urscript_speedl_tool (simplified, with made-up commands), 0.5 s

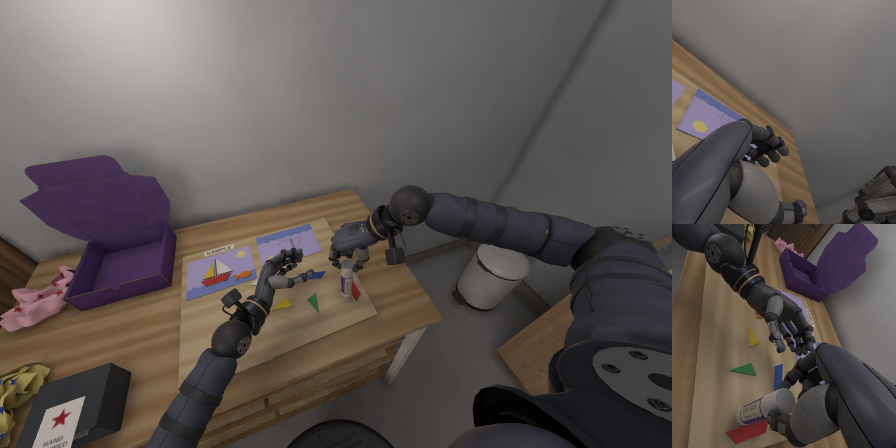R 27 484 342, -1 100 0, -98 -1 20, 12, tips 15 28 124, 15 66 125, 7 44 64, -10 41 57, -21 41 52. L -82 503 366, 88 6 48, 48 -5 -88, 55, tips 15 -12 124, 21 -82 125, 4 -82 125, -12 -83 122, -27 -85 109. Base. Camera 633, 0 71 71, 100 0 0

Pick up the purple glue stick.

right: speedl(in_tool([-0.026, 0.154, -0.075, 0.01, 0.00, 0.13]), a=5)
right: rq_move(255)
right: set_thumb([0.004, 0.023, -0.009])
right: set_index([0.004, -0.020, -0.008])
right: set_middle([0.000, 0.002, 0.000])
right: set_ring([-0.002, 0.002, 0.000])
right: set_little([-0.001, 0.001, 0.000])
left: speedl(in_tool([0.001, 0.000, -0.001, 0.00, 0.00, 0.00]), a=5)
left: rq_move(110)
left: set_thumb([0.000, 0.000, 0.000])
left: set_index([0.000, 0.000, 0.000])
left: set_middle([0.000, 0.000, 0.000])
left: set_ring([0.000, 0.000, 0.000])
left: set_little([0.000, 0.000, 0.000])
set_base([0.000, 0.000, 0.000])
